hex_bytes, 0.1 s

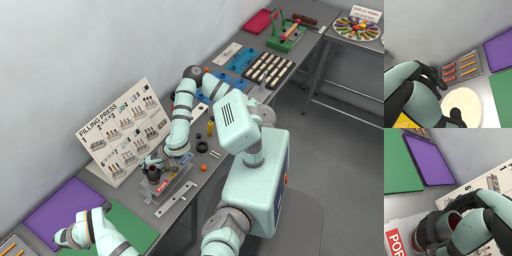R -153 1028 689, -3 100 -1, -99 -3 12, 49, tips 13 8 105, 20 70 105, 5 70 105. L -320 847 327, 0 100 0, 99 0 -11, 21, tips 14 -16 90, 14 -62 92, 5 -37 63. Base. Camera 1181, 0 75 67, 100 0 0

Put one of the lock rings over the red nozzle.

8037FF8678027F4800935800800800800800800800800800800800800800800800BE9800800800800800800800800800800800800
